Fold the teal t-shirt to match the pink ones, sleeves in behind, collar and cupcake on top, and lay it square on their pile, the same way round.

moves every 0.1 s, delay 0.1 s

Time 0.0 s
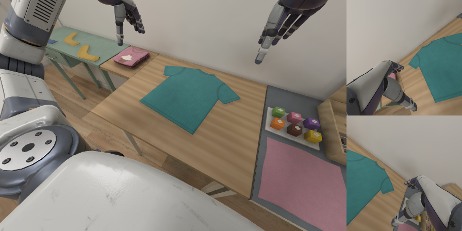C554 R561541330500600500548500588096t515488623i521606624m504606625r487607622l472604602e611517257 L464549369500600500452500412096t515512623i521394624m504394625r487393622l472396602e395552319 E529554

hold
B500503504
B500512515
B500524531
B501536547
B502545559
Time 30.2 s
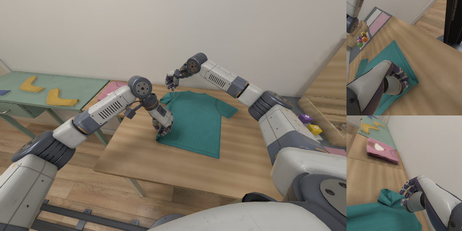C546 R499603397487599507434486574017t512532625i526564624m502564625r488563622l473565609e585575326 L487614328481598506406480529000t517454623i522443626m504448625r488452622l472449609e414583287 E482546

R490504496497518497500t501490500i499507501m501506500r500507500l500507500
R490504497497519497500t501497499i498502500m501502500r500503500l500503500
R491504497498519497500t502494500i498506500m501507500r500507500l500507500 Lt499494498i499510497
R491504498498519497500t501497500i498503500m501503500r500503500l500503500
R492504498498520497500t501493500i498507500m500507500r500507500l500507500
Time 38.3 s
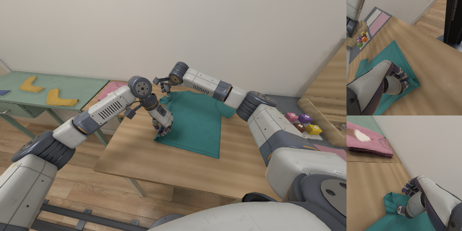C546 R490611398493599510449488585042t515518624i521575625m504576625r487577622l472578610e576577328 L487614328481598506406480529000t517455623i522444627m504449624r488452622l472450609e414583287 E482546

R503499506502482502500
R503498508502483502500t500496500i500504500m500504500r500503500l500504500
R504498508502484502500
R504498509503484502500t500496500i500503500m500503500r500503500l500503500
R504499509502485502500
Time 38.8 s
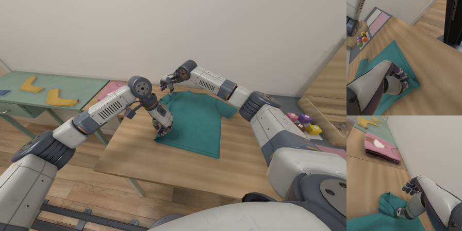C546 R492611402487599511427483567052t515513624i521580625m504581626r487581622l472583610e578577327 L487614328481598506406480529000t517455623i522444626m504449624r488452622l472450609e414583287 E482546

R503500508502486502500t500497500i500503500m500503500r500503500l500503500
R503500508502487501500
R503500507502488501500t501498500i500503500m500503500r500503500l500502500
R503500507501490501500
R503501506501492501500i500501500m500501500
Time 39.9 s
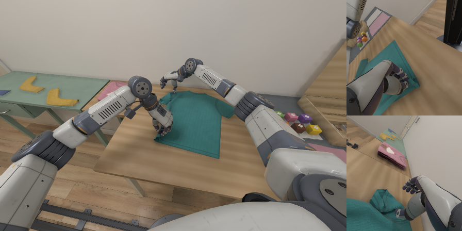C546 R493610406482598510413479545060t515509624i521584625m504584625r487585622l472587610e573578328 L487614328481598506406480529000t517455623i522444626m504449624r488452622l472450609e414583287 E482546

R500510500
R500513500
R500512500
R500511500
R500509500499500500500
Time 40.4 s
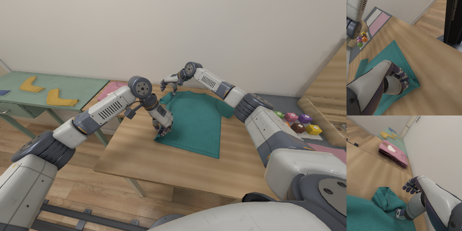C546 R493616406482598510413479545060t515509624i521584625m504585625r487585622l472587610e573580328 L488614328481598506406480529000t517455623i522444626m504449624r488452622l472450609e414583287 E482546

R500508500
R500507500
R500506500
R499504500
R497502500
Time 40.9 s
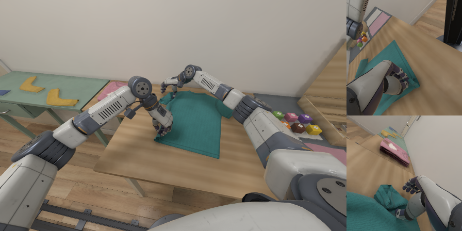C546 R493619406482598509413479545060t515509624i521584625m504584625r487585622l472587610e573581328 L487614328481598506406480529000t517455623i522444626m504449624r488452622l472450609e414583287 E482546

R495502499
R493502499
R493501500
R493500500
R493499500
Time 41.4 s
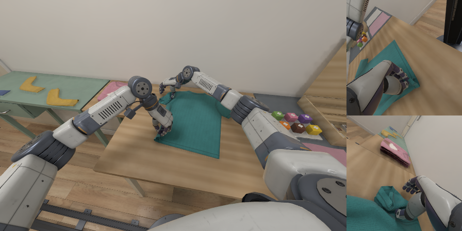C546 R490620406482598509413479545060t515509624i521584625m504585625r487585622l472587610e571581328 L487614328481598506406480529000t517455623i522444626m504449624r488452622l472450609e414583287 E482546

R492500500
R492500501
R492500501
R492500501
R492500501
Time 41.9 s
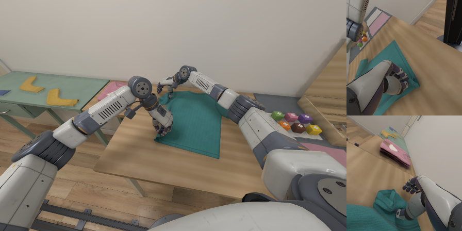C546 R487620406482598509413479545060t515509624i521584625m504585625r487585622l472587610e567581329 L487614328481598506406480529000t517455623i522444626m504449624r488452622l472450609e414583287 E482546

R491500501
R491499501
R491499501
R491499502
R491500502
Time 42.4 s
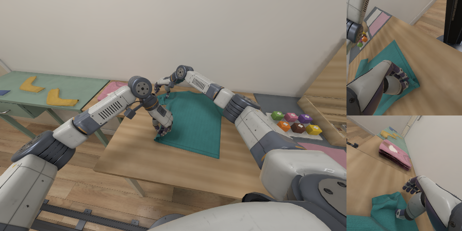C546 R482619407482598509413479545060t515509624i521584625m504584625r487585622l472587610e563581329 L487614328481598506406480529000t517455623i522444626m504449624r488452622l472450609e414583287 E482546

R491500502
R491500502
R491500503
R492500503
R491500503
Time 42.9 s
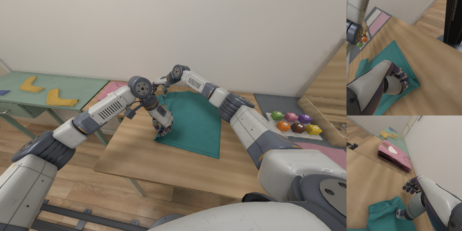C546 R478619408482598509413479545060t515509624i521584625m504585625r487585622l472587610e558580330 L488614328481598506406480529000t517455623i522444626m504449624r488452622l472450609e414583287 E482546

R491500503
R491499504
R490499504
R490499504
R490500503
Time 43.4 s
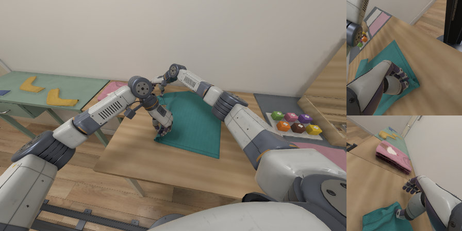C546 R473619410482598509413479545060t515509624i521584625m504584625r487585622l472587610e551579330 L487614328481598506406480529000t517455623i522444626m504449624r488452622l472450609e414583287 E482546

R491500504
R490500504
R490499505
R489499505
R489499505
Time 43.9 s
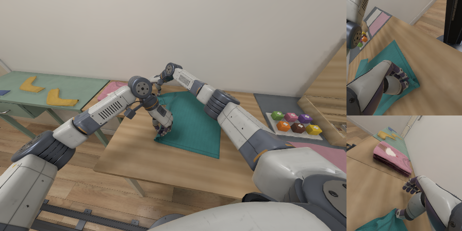C546 R468619412481598509413479545060t515509624i521584625m504585625r487585622l472587610e543576330 L487614328481598506406480529000t517455623i522444626m504449624r488452622l472450609e414583287 E482546

R490500504
R491499504
R492498503
R493495502
R494493502
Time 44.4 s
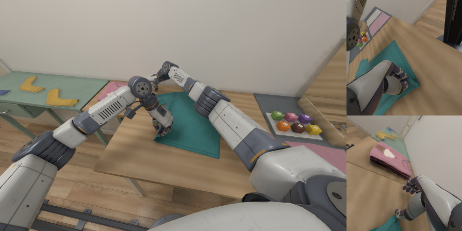C546 R464618413481598509413479545060t515509624i521584625m504584625r487585622l472587610e534572330 L488614328481598506406480529000t517455623i522444626m504449624r488452622l472450609e414583287 E482546

R495489502
R496489502
R498491501
hold
hold
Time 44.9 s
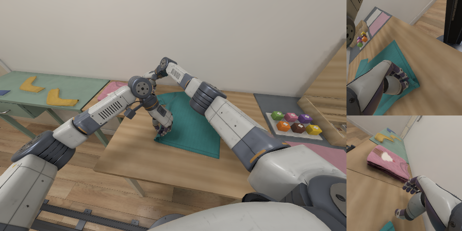C546 R462614414482598509413479545060t515509624i521584625m504585625r487585622l472587610e531569329 L488614328481598506406480529000t517455623i522444626m504449624r488452622l472450609e414583287 E482546

hold
hold
R505500498
R510500495499500499500t500501500i500499500m500499500r500499500l500499500
R516500493498501497500l500500499
R517500491498502497500r500498500l500499500e532505506
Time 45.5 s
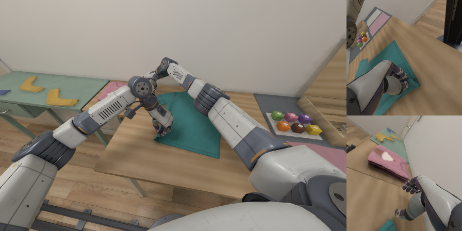C546 R465614413483598508413481546059t515510624i521584625m504584625r487584622l472586610e538572331 L487614328481598506406480529000t517455623i522444626m504449624r488452622l472450609e414583287 E482546

R518500489498502496500t500506500i500497500m500498500
R518500489498502496500t500501500i501500500m500499500l500498500
R518499489497501496500t500504500i500497500m500498500r500499500
R519500490497501496500t499500500i500499500m500499500r500498500
R518500491497502495500m500499500
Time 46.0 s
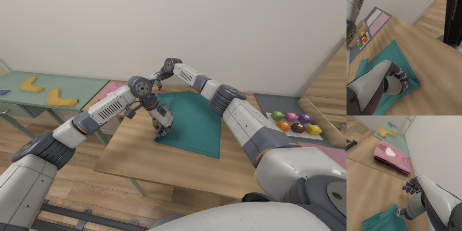C546 R474614408490599506413488549053t515513624i521582625m504582626r487583622l472584609e553573332 L487614328481598506406480529000t517455623i522444626m504449624r488452622l472450609e414583287 E482546

R516500491497502495500t500500499l500499500
R514500492497502495500t501500500i500499500m500499500
R512500493497502496500
R511501495m500499500
R509503495
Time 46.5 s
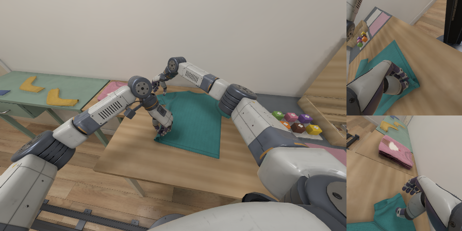C546 R481614404497600501415497552052t515513624i521580625m504581626r487581622l472583609e559572332 L487614328481598506406480529000t517455623i522444626m504449624r488452622l472450609e414583287 E482546

R509505496
R507506496t499500500
R506507498
R504507498
R503506499
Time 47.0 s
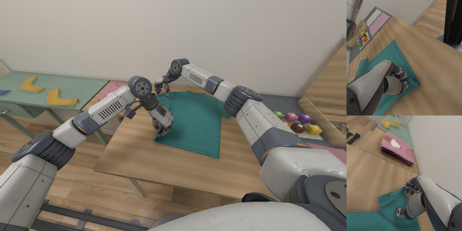C546 R485617402498600501415497552052t515513624i521580625m504581626r487581622l472583609e564574331 L487614328481598506406480529000t517455623i522444626m504449624r488452622l472450609e414583287 E482546

R502505499
hold
hold
hold
R500501500
R500503500
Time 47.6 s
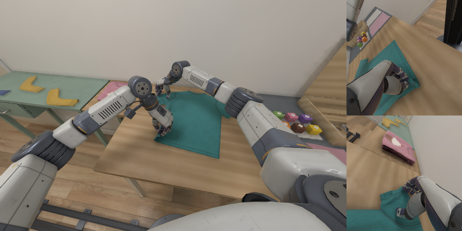C546 R486618402498600501415497552052t515513624i521580625m504581626r487581622l472583609e564575331 L487614328481598506406480529000t517455623i522444626m504449624r488452622l472450609e414583287 E482546

R500506500
R500507500
R500508500
R500506500
R500505500
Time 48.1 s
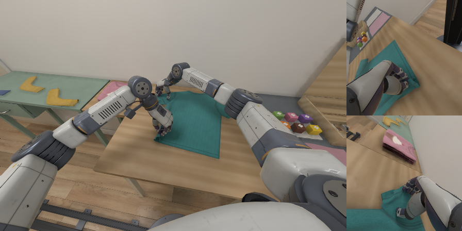C546 R486621402498600501415497552052t515513624i521580625m504581626r487581622l472583609e564577330 L487614328481598506406480529000t517455623i522444626m504449624r488452622l472450609e414583287 E482546

R500503500
R500504500
R500505500t501500500
hold
R500505501
hold
